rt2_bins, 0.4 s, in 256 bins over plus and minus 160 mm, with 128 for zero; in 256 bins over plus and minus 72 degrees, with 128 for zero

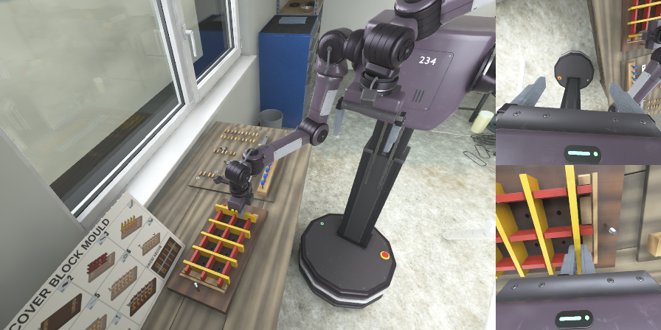R 482 -337 74, 0 0 -100, -97 -25 0, 8. L 376 -24 479, 0 0 -100, 0 -100 0, 110. Base. Camera 929 76 854, -58 -47 -66, -60 80 -5

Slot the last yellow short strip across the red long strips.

0 128 128 115 128 128 128 255 128 128 128 128 128 128 0 128 128 128
